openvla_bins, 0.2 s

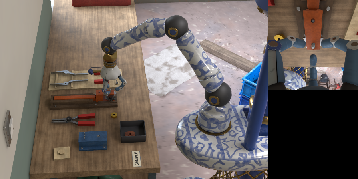R -109 5 2085, -1 79 62, 44 -55 71, 39, tips 0 -27 133, 24 14 132, -24 14 133. Base. Camera 1375, 1 -78 -62

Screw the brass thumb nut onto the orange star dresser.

128 118 120 128 127 127 75 128 125 128 130 128 128 126 129 128 128 128 128
